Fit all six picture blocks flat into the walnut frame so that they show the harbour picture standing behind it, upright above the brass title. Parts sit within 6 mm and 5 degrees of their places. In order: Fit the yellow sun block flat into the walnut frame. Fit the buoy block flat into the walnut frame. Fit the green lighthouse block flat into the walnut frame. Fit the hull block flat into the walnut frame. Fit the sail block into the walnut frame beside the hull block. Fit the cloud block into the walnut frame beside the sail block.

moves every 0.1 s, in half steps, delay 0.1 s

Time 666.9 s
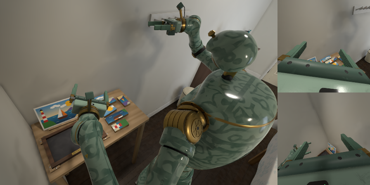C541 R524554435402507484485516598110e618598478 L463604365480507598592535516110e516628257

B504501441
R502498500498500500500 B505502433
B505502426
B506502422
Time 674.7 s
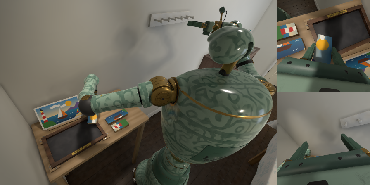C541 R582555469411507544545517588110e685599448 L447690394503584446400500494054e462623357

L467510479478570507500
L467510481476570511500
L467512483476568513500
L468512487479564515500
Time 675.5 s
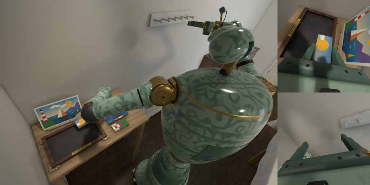C541 R582554469411507544545517588110e685599448 L435695388442563448433500575054e465628352

hold
hold
hold
hold
L500500500
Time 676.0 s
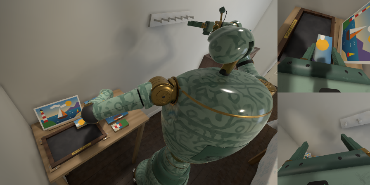C541 R582554469411507544545517588110e685599448 L434696388439561450436500577054e466629351

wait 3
L500502496500498500500
L500504492
L500504494
L500504498
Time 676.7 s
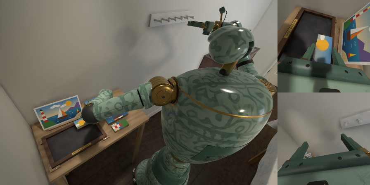C541 R582555469411507544545517588110e685599448 L434696387440561449435500576054e466629351

L500510500
L502516500
L502518500
L500516502
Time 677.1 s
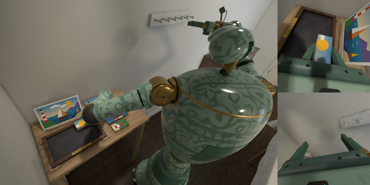C541 R582555469411507544545517588110e685599448 L434699387440561449435500576054e466631351

L500516504
L500514506
L500512506
L502508504
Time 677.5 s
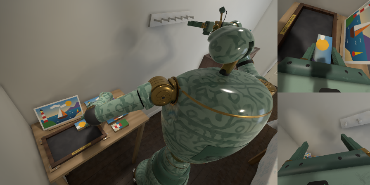C541 R582554469411507544545517588110e685599448 L434702388440561449435500576054e468634352

hold
L500502500500500500500
hold
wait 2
L500502500500500500516
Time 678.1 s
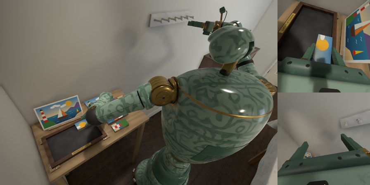C541 R582554469411507544545517588110e685599448 L434703388439561449435500576054e469635353

hold
hold
hold
hold
L502492500
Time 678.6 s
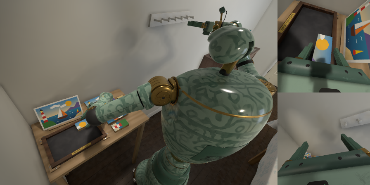C541 R582554469411507544545517588110e685599448 L434703388440561449435500576070e469635353

L504484504500504500500
L511470516500512500500e494490494
L519462531498524500500
L534464553498538500500
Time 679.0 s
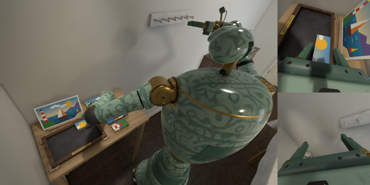C541 R582555469411507544545517588110e685599448 L436699391437561452440500580070e468634352

L547470570498550498500
L555478580500558494500
L561484584502560492500
L565490584501558486500
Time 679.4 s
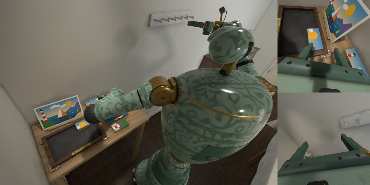C541 R582554469411507544545517588110e685599448 L446694406425563477473502596070e467633353

L571496584501558478500
L573500581499556472500
L575502577497554468500
L575506573495552462500
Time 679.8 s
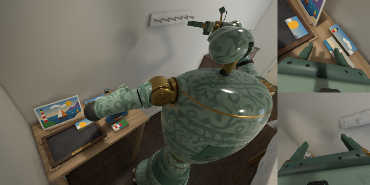C541 R582554469411507544545517588110e685599448 L460693423433574506513504599070e466632357

L577508569491550458500
L578510565486548456500
L578512561482546457500
L576512557478544457500
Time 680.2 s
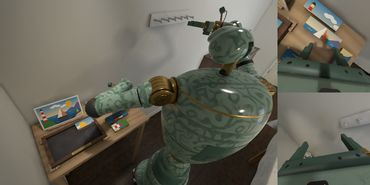C541 R582554469411507544545517588110e685599448 L476695437461591517547503588070e466632362

L574512553474542457500
L568510548475538461500
L557506538477532469500
L539504525483522481500
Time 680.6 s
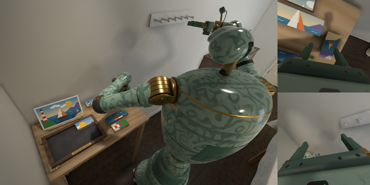C541 R582555469411507544545517588110e685599448 L491698447492600506571501571070e471638373

L520502511492512488500
L508500504
hold
hold
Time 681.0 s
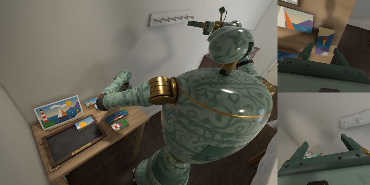C541 R582554469411507544545517588110e685599448 L495698450500600501576499565070e474640380

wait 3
L500506498498500500500
L500514500
L500522500498498502500
L500526500
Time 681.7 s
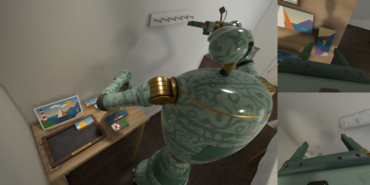C541 R582554469411507544545517588110e685599448 L495699450500600500576500565070e474641380

L498526500
L498524500e514516500
L500518500
L500514500500500500500
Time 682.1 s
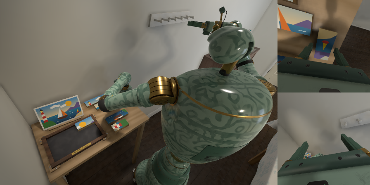C541 R582554469411507544545517588110e685599448 L494705450499600499575501566070e477644380

hold
L500502500500500500460
L500500500500500500460
L500500500500500500460
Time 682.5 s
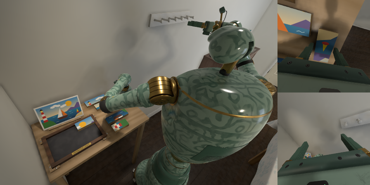C541 R582555469411507544545517588110e685599448 L494707450499600499575501566054e478645380

L500500500500500500490
L500498500500500500490
L500492500500500500490
L500480498
L496458492504494502500
